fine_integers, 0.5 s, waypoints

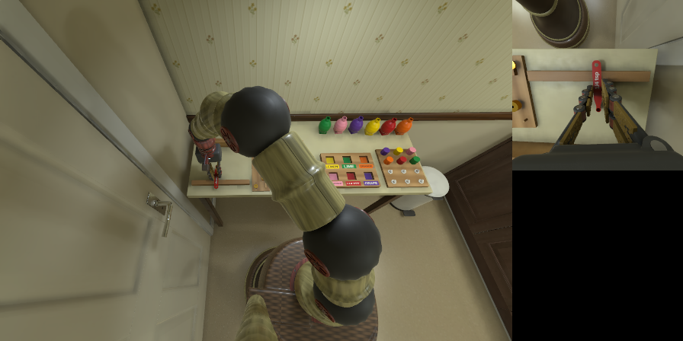R 433 419 35, -11 -3 -99, -16 99 -1, 17. Camera 41 204 866, 46 4 -89, 10 -100 0
43349,41861,3496,2380,-30160,290,1729

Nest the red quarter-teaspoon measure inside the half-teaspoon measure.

43393,41358,8608,2840,-30146,342,1135
